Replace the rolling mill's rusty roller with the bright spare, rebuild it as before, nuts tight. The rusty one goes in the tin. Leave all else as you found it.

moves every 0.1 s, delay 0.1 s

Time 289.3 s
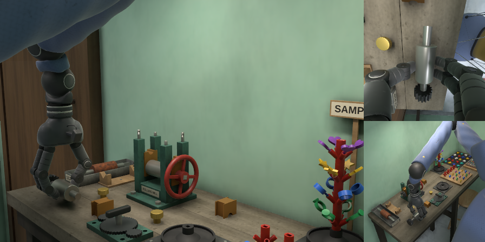C508 R428576481500600500427500431032t500473675i515528677m485528678e498448409

R501457501e492476482
R505458502e494478480
R518460503t500530487i500475491e498483475
R533462504e501486470
R545466506e503489469
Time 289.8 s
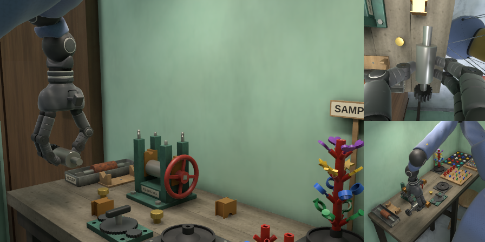C508 R431555482500600500427500431032t500473675i515528677m485528678e495436399

R551470507e503492472
R554471508501500499500e501492475
R554471508e500492479
R553470508e498492484
R553472508e490484487
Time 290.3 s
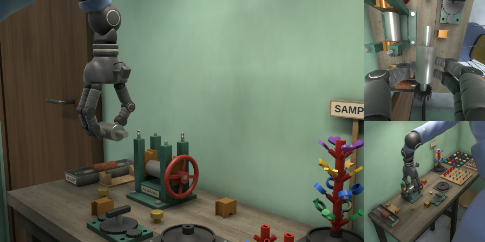C508 R459540486499600500427499431032t500473675i515528677m485528678e497431384

R553475508500499499500e484479491
R549480507e488485497
R533499505e500500502
R516518503e509512505
R505528502e512516506
